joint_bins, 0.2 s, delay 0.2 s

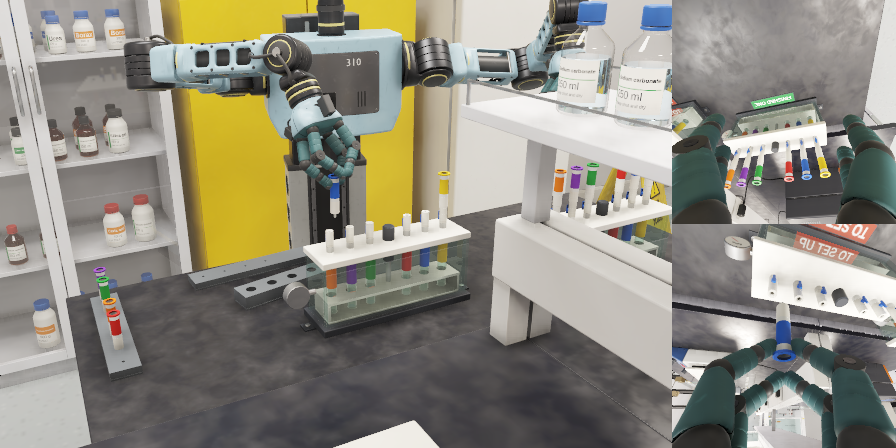R joints 105 41 -93 100 84 -64 -57, 580 -86 278, 49 28 -82, -49 87 1, 10, tips 19 -13 130, 19 13 130, -19 6 128, -19 -5 128. L joints 128 107 -95 121 93 -108 -75, 340 461 293, 26 0 -97, 0 100 0, 112, tips 19 66 131, 19 -66 131, -19 -66 131, -19 66 131. Torso joints 687. Base. Camera 1608 -273 615, -91 16 -38, 18 98 -3

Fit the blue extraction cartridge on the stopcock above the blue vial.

130 100 130 114 131 127 131 0 128 128 128 128 128 128 128 128 128 128 128 128 128 128 128 128 128 128 128 255 128 128 128 128 128 128 128 128 128 128 128 128 127 128 128 128
